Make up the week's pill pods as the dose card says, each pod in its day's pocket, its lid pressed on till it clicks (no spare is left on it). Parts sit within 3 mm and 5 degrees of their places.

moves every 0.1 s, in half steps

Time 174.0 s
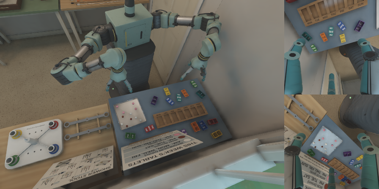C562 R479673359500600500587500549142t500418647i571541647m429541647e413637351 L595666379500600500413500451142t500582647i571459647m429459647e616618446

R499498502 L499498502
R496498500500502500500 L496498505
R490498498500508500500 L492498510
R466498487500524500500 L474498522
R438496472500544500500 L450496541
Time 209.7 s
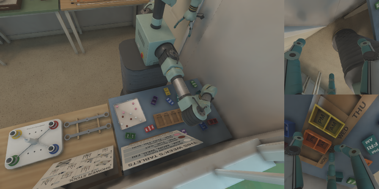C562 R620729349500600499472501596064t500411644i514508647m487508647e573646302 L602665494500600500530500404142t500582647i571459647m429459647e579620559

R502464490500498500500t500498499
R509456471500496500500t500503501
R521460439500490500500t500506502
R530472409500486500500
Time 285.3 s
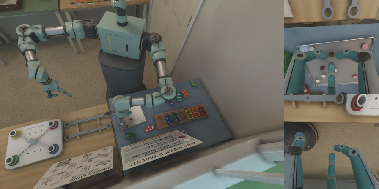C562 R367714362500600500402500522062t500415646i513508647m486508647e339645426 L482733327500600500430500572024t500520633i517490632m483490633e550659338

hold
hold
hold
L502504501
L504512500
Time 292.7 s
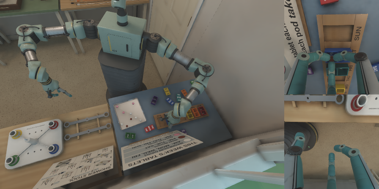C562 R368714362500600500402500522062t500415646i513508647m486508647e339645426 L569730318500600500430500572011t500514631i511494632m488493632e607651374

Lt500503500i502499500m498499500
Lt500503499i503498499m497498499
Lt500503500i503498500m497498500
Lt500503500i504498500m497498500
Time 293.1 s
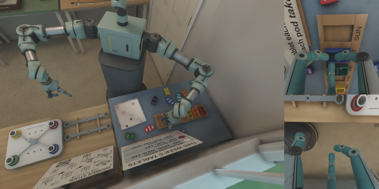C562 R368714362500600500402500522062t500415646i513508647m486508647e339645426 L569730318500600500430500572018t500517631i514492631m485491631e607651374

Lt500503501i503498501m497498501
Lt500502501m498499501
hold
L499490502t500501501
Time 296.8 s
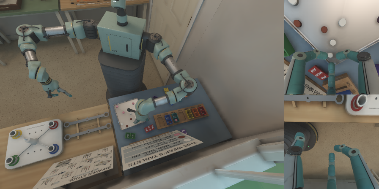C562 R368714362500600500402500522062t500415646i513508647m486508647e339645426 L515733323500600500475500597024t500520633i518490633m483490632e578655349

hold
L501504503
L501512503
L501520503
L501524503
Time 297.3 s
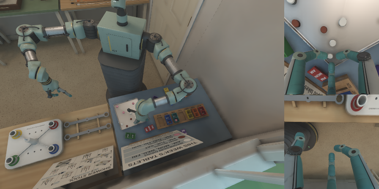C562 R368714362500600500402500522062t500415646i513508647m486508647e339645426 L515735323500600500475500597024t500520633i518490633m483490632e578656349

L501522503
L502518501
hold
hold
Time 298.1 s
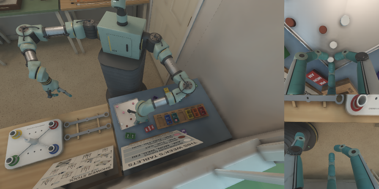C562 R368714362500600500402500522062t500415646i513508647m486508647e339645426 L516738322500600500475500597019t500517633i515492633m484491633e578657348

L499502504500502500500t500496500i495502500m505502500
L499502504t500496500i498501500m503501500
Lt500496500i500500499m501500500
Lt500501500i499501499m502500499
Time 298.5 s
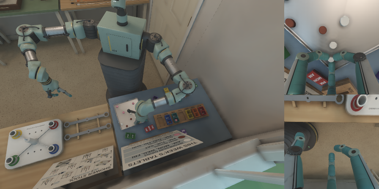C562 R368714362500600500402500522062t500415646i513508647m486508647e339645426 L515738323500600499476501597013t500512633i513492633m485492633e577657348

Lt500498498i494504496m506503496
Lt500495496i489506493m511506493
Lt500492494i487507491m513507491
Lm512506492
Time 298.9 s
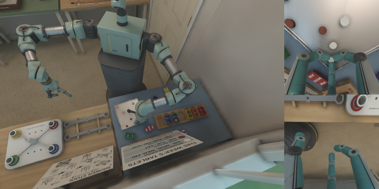C562 R368714362500600500402500522062t500415646i513508647m486508647e339645426 L515738323500600499476501597011t500512632i512494632m487494632e577657348

Lt500493495
Li488505492
hold
hold
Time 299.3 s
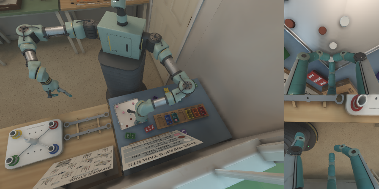C562 R368714362500600500402500522062t500415646i513508647m486508647e339645426 L515738323500600499476501597011t500512632i512494632m487494632e577657348

L501490503
L504478501
L516452504500496500500
L534430507500492500500
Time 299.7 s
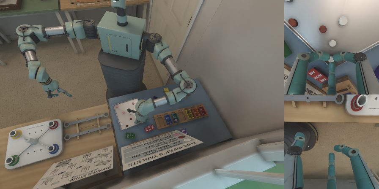C562 R368714362500600500402500522062t500415646i513508647m486508647e339645426 L516735323500600500475500597011t500512632i512494632m486494632e578656349

L570428512500482500500
L609442518500474500500
L645466523502464501500
L668482526502460501500
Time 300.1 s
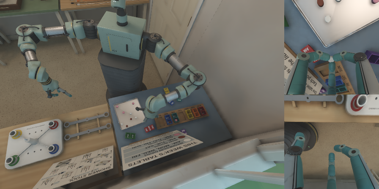C562 R367714362500600500402500522062t500415646i513508647m486508647e339645426 L530726325500600499464501593011t500512632i512494632m486494632e591650357

L682494527500456500500
L686496528500456500500
L686498528500456500500
L685498530501456498500
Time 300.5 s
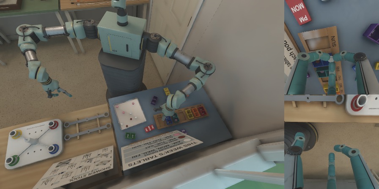C562 R368714362500600500402500522062t500415646i513508647m486508647e339645426 L563726330499600500440500580011t500512632i512494632m486494632e609650377

L686498528501454498500
L684498529501454498500m512505493
L680498528500456500500
L667498527500460500500
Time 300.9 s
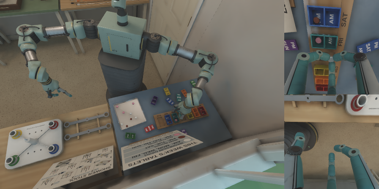C562 R368714362500600500402500522062t500415646i513508647m486508647e339645426 L592726334499600500422499563011t500512631i512494632m487493632e618650395

L637500522501468498500
L601502517499476497500
L560502510499486497500
hold
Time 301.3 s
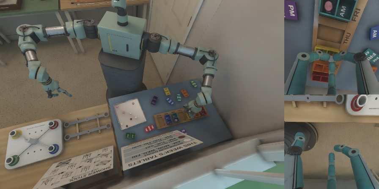C562 R368714362500600500402500522062t500415646i513508647m486508647e339645426 L607727336500600500415500553011t500512631i512494632m487493632e621650403

L511500504
hold
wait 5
L497496501
L496496500
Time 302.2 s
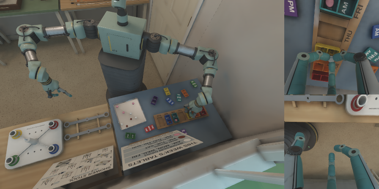C562 R368714362500600500402500522062t500415646i513508647m486508647e339645426 L609727337500600500415500552011t500512631i512494632m487493632e621650404

hold
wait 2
L499496504
hold
L499498504500498500500
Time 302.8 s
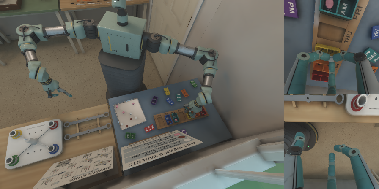C562 R368714362500600500402500522062t500415646i513508647m486508647e339645426 L608727337500600500415500552011t500512631i512494632m487493632e621650404

L499500502
L499504502
L499508502
L499512502
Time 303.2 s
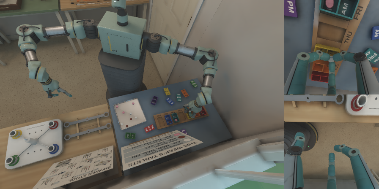C562 R368714362500600500402500522062t500415646i513508647m486508647e339645426 L608728337500600500414500551011t500512631i512494632m487493632e621650404

L499512502i487505492m513504493
L499510502
L499506502
hold
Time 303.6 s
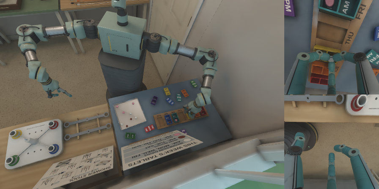C562 R368714362500600500402500522062t500415646i513508647m486508647e339645426 L608730337500600500414500551011t500512631i512494633m487493633e620650403

hold
hold
Lt500495497i490504493m509504494
Lt500498499i496501498m503502498
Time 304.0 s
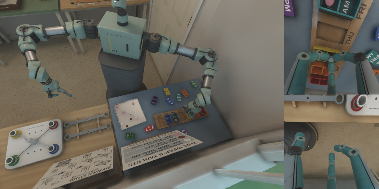C562 R368714362500600500402500522062t500415646i513508647m486508647e339645426 L608730337500600500414500551011t500512631i512493633m487493633e620650403

Lt500501500i501500500m499500500
Lt500503500i502499500m498499500
Lt500504500i503498500m498498500
Lt500505500i503498499m497497499
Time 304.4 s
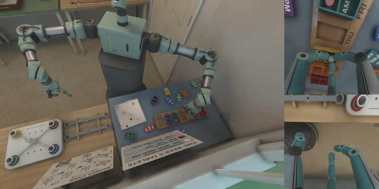C562 R368714362500600500402500522062t500415646i513508647m486508647e339645426 L608730337500600500414500551015t500514631i514493633m485492633e620650403

Lt500505501i504497500m497497500
Lt500504501i503498500m498499500
hold
hold
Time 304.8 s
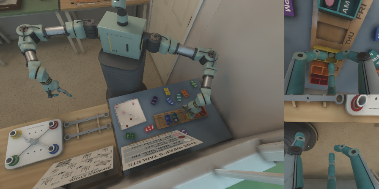C562 R368714362500600500402500522062t500415646i513508647m486508647e339645426 L608730337500600500414500551024t500519632i517490633m482490633e620650403

L499494502
L499484502
L499470502
L499462502
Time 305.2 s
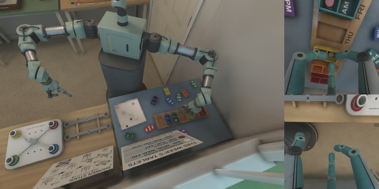C562 R368714362500600500402500522062t500415646i513508647m486508647e339645426 L608729337500600500414500551024t500520632i518490633m482490633e621650403

L499460502
L499470504
hold
hold
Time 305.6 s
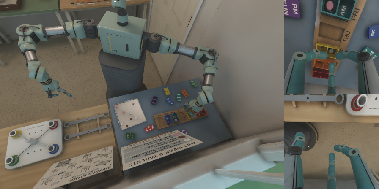C562 R368714362500600500402500522062t500415646i513508647m486508647e339645426 L608724337500600500414500551024t500520632i518490633m482490633e621649405

hold
hold
Lt500525509
Lt500534511
Lt500534510
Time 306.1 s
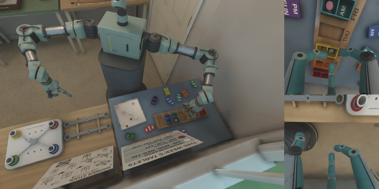C562 R368714362500600500402500522062t500415646i513508647m486508647e339645426 L608724337500600500414500551032t500531638i518490633m482490633e621649405

Lt500527505
Lt500518503
hold
hold
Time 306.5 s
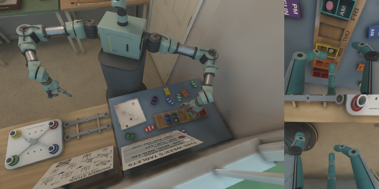C562 R368714362500600500402500522062t500415646i513508647m486508647e339645426 L608724337500600500414500551055t500566646i518490633m482490633e621649405

Lt500502500
Lt500502500
Lt500503500
Lt500504501
Lt500503500
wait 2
L500496500500496500500
L500494500500486500500
L500494496500462500500
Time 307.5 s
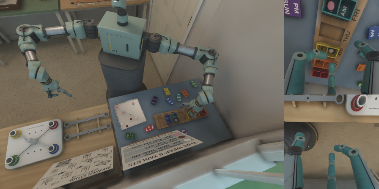C562 R368714362500600500402500522062t500415646i513508647m486508647e339645426 L608723337500600500413500549059t500573646i518490633m482490633e621649404

L500494494500436500500
L499496491500406500500
L500496489500384500500
L499496487500370500500
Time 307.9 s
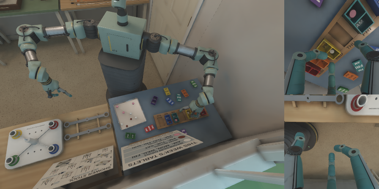C562 R368714362500600500402500522062t500415646i513508647m486508647e339645426 L608723335500600501400500499059t500573646i518490633m482490633e620649403

L499496485498362499500
L499498485498358499500
L499498485498358499500
L498496484500358500500
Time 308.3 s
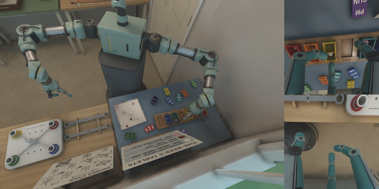C562 R368714362500600500402500522062t500415646i513508647m486508647e339645426 L608723332500600500429500430059t500573646i518490633m482490633e620649401

L499496485500358500500
L499496485500358500500
L499496485500358500500
L499498485500358500500
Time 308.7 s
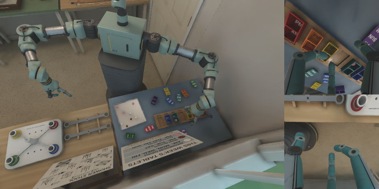C562 R368714362500600500402500522062t500415646i513508647m486508647e339645426 L608723329500600500499500400059t500573646i518490633m482490633e619650398

L499498485500358500500e495498479
L498498484500358500500e491496477
L499496485500358500500
L499496485500358500500
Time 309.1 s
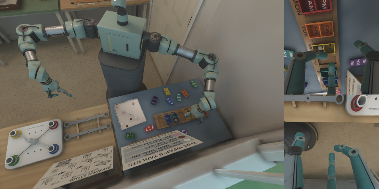C562 R368714362500600500402500522062t500415646i513508647m486508647e339644426 L608723327499600500570501429059t500573646i518490633m482490633e618649395

L499496485501358498500
L499498485501358498500
L499498487501358498500
L499498485498358499500
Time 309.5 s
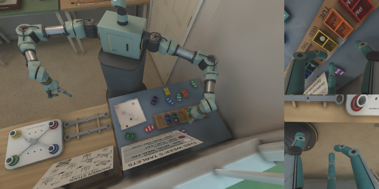C562 R368714362500600500402500522062t500415646i513508647m486508647e339644426 L608723324500600500599500489059t500573646i518490633m482490633e617650393

L499496485498358499500
L499496485498358499500
L499496485500358500500
L499496485500360500500
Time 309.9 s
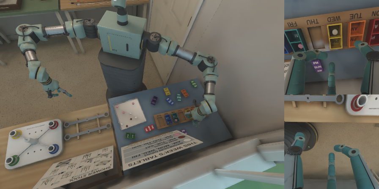C562 R368714362500600500402500522062t500415646i513508647m486508647e339644426 L608723321500600500578500562059t500573646i518490633m482490633e616651391

L499498487500364500500
L498498489500378500500
L499498491500398500500
L498500493500430500500e495496485
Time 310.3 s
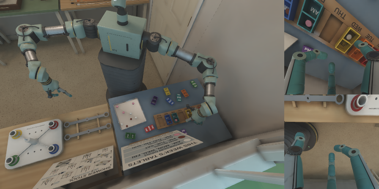C562 R368714362500600500402500522062t500415646i513508647m486508647e339644426 L608723319500600500515500599059t500573646i518490633m482490633e615652388

L499504497500458500500e496488488
L500504500498480499500
L499506502
L499512502
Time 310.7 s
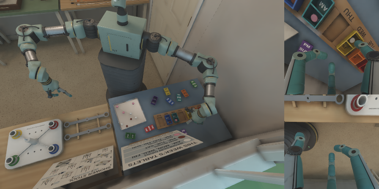C562 R368714362500600500402500522062t500415646i513508647m486508647e339644426 L608725318500600500502500600059t500573646i518490633m482490633e615650387

L499522502
L499526502
L499526502
L499520502
